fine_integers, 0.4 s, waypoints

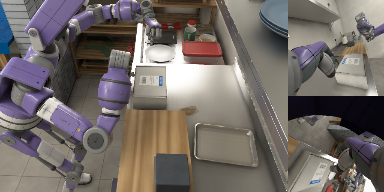R 409 17 187, 49 56 -67, -87 40 -30, 30, tips 15 16 124, 15 77 125, 6 44 74, -10 40 66. L 516 294 181, -2 -60 -80, -49 71 -51, 0, tips 21 -44 80, 17 -48 125, 6 -44 75, -10 -41 66. Base. Camera 521 -869 885, -3 73 -68, 100 4 0
40947,1679,18743,-13728,18645,2177,2967,1479,1598,12428,1524,7728,12536,611,4402,7388,-976,3979,6624,51567,29395,18070,7042,-27371,8953,0,2109,-4388,8029,1718,-4778,12453,608,-4393,7469,-975,-4057,6617,0,0,0

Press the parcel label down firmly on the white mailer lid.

done
